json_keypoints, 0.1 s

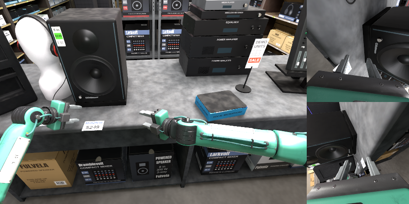R 659 -14 73, 69 66 -30, -23 -19 -95, 50. L 737 288 57, 70 -42 -58, 50 -29 81, 50. Camera 141 -7 561, 79 -7 -61, -9 -100 0
{"right": {"points": [576.6, -93.6, 109.1, 667.1, -7.4, 106.9, 651.1, -20.8, 39.9]}, "left": {"points": [653.3, 339.0, 126.3, 754.7, 278.4, 85.4, 719.4, 298.6, 28.2]}}

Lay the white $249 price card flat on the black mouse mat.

{"right": {"points": [577.6, -47.8, 108.8, 668.2, 38.2, 103.2, 651.4, 23.0, 36.8]}, "left": {"points": [664.7, 390.4, 130.5, 764.6, 327.0, 90.0, 730.0, 348.2, 32.6]}}
